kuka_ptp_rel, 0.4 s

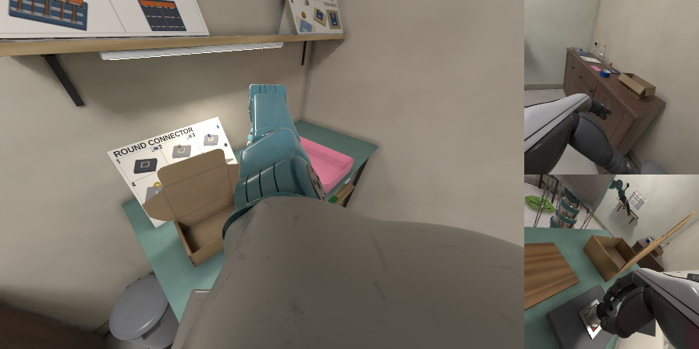R joints -26 102 -54 48 20 83 30, 182 -678 78, 0 0 -100, 51 86 0, 22, tips 10 29 124, 25 65 124, 6 67 125. L joints -12 17 8 144 32 -63 65, 415 194 145, 38 -77 -52, -86 -50 11, 96, tips 15 12 123, 21 -106 124, 4 -106 125. Torso joints 279. Base. Head -86 39. Camera 86 -85 564, 6 -77 -63, -100 -8 0

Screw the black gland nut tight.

R: PTP_REL {A1 5.07, A2 5.13, A3 -11.21, A4 6.49, A5 8.52, A6 -0.96, A7 -6.24}
R: GRIP(61.2)
R: SET_thumb({thumb_x 4.2, thumb_y -19.2, thumb_z 0.7})
R: SET_index({index_x -1.1, index_y 19.0, index_z 0.7})
R: SET_middle({middle_x 0.5, middle_y 16.7, middle_z 0.1})
L: PTP_REL {A1 -0.05, A2 0.01, A3 0.04, A4 0.00, A5 0.05, A6 0.05, A7 -0.02}
